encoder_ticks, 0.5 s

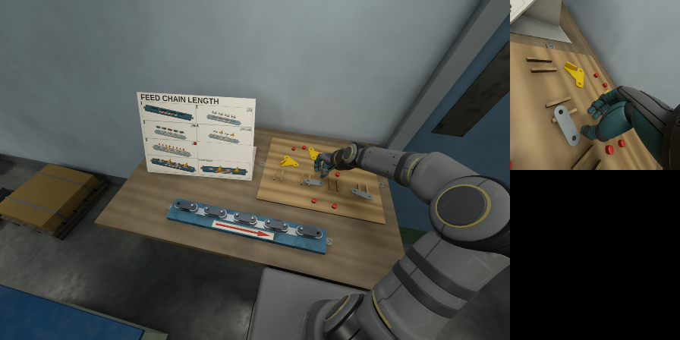R joints 39 31 45 108 -9 17 -20, 536 50 915, -3 3 -100, 91 41 -1, 21, tips 13 22 105, 20 56 106, 5 55 105. Torso joints 536. Base. Head 13 50. Camera 14 176 1504, 62 14 -77, 23 -97 0
2494,2399,2555,3276,1945,2243,1817,21,13,22,105,20,56,106,5,55,105,536,0,0,2048,2197,2620

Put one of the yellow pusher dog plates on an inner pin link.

2233,2589,2339,2881,1882,2352,1950,17,13,25,104,20,55,105,5,54,105,536,0,0,2048,2197,2620
